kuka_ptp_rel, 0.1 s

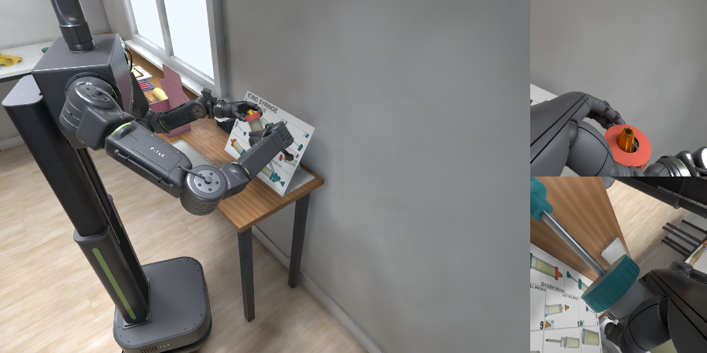R joints 54 38 -61 87 -67 65 9, 529 -42 1128, 46 82 -34, -84 28 -47, 0, tips 13 31 101, 17 47 103, 4 35 98, -11 41 101, -23 54 91. L joints 4 12 -28 123 11 -29 87, 490 -23 1216, 34 -94 -5, -94 -33 -8, 46, tips 13 -9 104, 20 -68 105, 6 -68 105, -8 -36 47, -18 -35 43. Torso joints 929. Base. Camera 283 -918 1725, 21 74 -64, 96 -27 0

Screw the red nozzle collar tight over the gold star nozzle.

L: PTP_REL {A1 0.06, A2 0.04, A3 0.02, A4 -0.11, A5 0.08, A6 0.08, A7 -0.01}
L: GRIP(31.3)
